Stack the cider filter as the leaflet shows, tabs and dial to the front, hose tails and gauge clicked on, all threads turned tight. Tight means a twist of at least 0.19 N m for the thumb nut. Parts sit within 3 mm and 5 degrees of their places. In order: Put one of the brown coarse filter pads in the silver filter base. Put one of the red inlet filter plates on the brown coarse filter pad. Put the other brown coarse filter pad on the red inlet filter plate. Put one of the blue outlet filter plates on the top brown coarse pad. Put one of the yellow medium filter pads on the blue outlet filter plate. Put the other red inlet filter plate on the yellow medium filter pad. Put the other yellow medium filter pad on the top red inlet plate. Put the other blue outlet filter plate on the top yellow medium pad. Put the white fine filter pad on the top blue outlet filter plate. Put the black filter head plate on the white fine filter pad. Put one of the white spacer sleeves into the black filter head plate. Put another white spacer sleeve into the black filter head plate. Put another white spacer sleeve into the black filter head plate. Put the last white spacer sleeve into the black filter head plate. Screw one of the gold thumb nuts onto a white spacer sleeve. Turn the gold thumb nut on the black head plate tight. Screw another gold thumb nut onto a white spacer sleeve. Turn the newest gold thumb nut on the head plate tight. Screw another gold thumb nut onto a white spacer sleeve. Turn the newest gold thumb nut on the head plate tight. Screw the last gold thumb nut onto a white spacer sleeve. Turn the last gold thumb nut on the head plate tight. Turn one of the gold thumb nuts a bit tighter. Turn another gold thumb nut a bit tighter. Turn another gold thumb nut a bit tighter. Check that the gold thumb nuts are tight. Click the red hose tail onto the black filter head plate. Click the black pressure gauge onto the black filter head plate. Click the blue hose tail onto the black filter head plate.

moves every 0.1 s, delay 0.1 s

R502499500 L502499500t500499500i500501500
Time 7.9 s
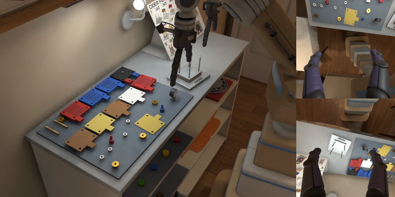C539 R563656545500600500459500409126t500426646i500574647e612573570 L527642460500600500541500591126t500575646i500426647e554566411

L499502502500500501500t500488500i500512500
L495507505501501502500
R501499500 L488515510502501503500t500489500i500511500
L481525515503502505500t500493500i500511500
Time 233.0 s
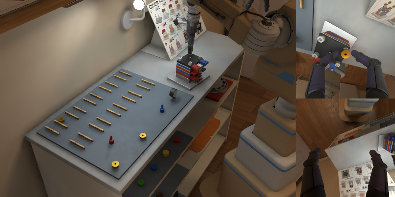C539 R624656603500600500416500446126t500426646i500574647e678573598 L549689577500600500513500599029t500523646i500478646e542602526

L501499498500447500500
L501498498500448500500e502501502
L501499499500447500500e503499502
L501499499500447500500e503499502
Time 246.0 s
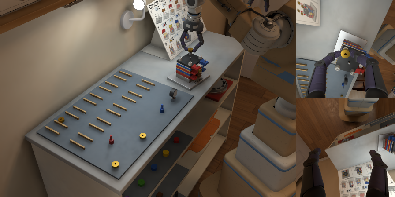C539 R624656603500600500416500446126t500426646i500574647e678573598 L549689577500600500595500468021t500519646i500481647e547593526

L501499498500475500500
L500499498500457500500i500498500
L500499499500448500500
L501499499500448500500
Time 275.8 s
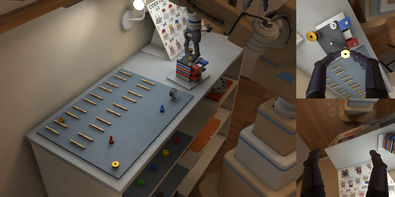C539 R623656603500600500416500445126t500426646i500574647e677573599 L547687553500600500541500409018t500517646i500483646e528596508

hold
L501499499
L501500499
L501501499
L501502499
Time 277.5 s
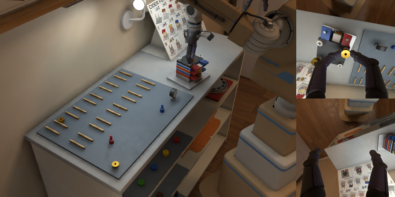C539 R623656603500600500416500445126t500426646i500574647e677573599 L547689553500600500452500412018t500518646i500483646e529594509

L501499499500552500500
L501500499500553500500e501501502
L501499499500553500500
L501499499500553500500e500503502
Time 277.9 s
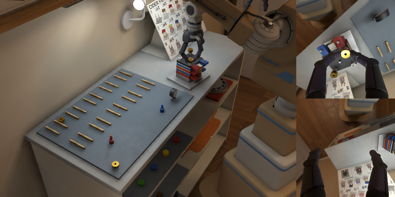C539 R623656603500600500416500445126t500426646i500574647e677573599 L547689553500600500404500472018t500517646i500483646e530591509

L501500499500553500500
L501500499500553500500
L501499499500552501500e501502502
L501499499500553501500
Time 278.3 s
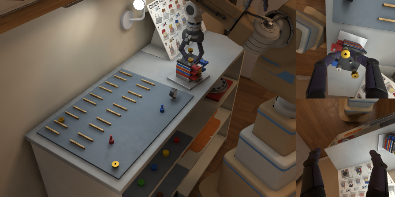C539 R623656603500600500416500445126t500426646i500574647e677573599 L547689553500600500412500548018t500517646i500483646e530591509

L501499499500553500500
L501499499500552500500e500502502
L501499499500552500500
L500499499500553500500
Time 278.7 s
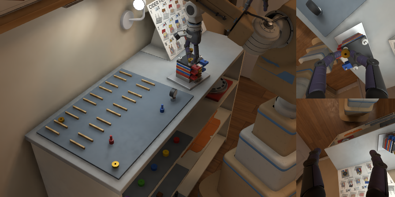C539 R623656603500600500416500445126t500426646i500574647e677573599 L547689553500600500472500596018t500517646i500483646e530591509

L501499499500554500500e499504501
L501499500500553500500
L500499500500552500500
L501499499501552500500e500502501
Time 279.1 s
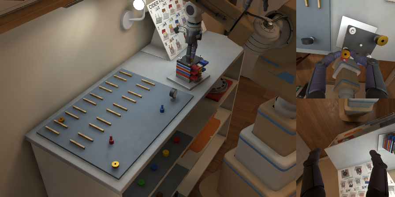C539 R623656603500600500416500445126t500426646i500574647e677573599 L547689553500600499550500587018t500517646i500483646e530592509

L501499499501553500500
L500499500500554500500
L501499500500552501500e500503502
L501499500500552501500
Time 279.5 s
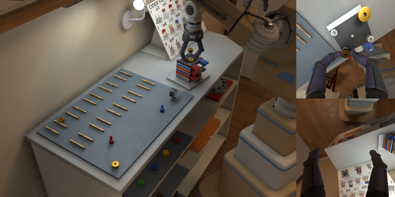C539 R623656603500600500416500445126t500426646i500574647e677573599 L547689553500600500597500525018t500518646i500483646e531591509

L501499500500552500500
L501499500500550500500
L501499500500530500500
hold
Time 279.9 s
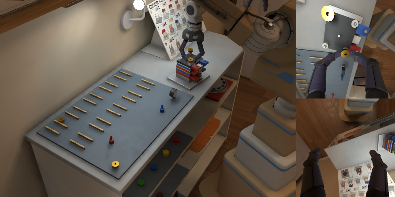C539 R623656603500600500416500445126t500426646i500574647e677573599 L547689553500600500588500452018t500517646i500483646e531590510

L501499500500502500500
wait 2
Lt500493497i500510497
Lt500498499i500503499
L501499499501498500500t500501500i500499500
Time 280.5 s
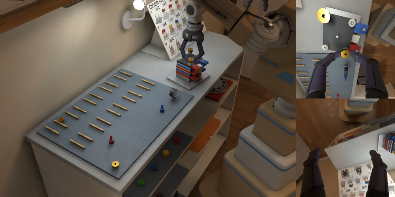C539 R623656603500600500416500445126t500426646i500574647e677573599 L547689553500600500587500451018t500518646i500483646e531590510

L501499499501493500500t500503500i500497500
L501499499500475500500t500503500i500496500
L501499499500456500500i500497500
L501499499500447500500i500499500
